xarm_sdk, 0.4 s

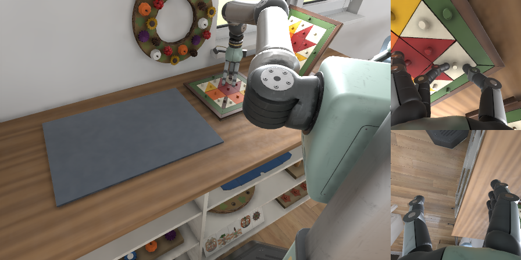R 424 -139 247, -1 -1 -100, 47 88 -1, 126, tips 0 -75 145, 23 74 147, 0 74 147, -23 74 147. L 687 366 37, 0 -2 -100, 100 -2 0, 25, tips 0 23 145, 23 -96 134, 0 -20 147, -23 -97 134. Base. Camera -406 294 646, 73 16 -67, 24 -97 3
right.set_servo_cartesian([424.0, -139.1, 246.7, -179.3, -0.3, 151.8])
right.set_gripper_position(850)
right.move_thumb(0.0, -75.3, 145.1)
right.move_index(23.0, 73.7, 146.7)
right.move_middle(0.0, 73.7, 146.7)
right.move_ring(-23.0, 73.7, 146.7)
left.set_servo_cartesian([687.0, 366.4, 36.9, 179.8, 0.9, 89.1])
left.set_gripper_position(169)
left.move_thumb(0.0, 22.8, 144.8)
left.move_index(23.0, -96.5, 134.2)
left.move_middle(0.0, -20.0, 146.6)
left.move_ring(-23.0, -97.4, 133.6)
base.move(0.0, 0.0, 0.0)

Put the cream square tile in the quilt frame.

right.set_servo_cartesian([424.2, -139.0, 246.6, -179.3, -0.2, 151.8])
right.move_middle(0.0, 73.6, 146.7)
right.move_ring(-23.0, 73.6, 146.8)
left.set_servo_cartesian([686.3, 366.8, 66.5, 179.8, 0.9, 89.1])
left.set_gripper_position(152)
left.move_thumb(0.0, 21.4, 144.8)
left.move_index(23.0, -102.3, 129.2)
left.move_middle(0.0, -19.7, 146.5)
left.move_ring(-23.0, -102.5, 129.0)
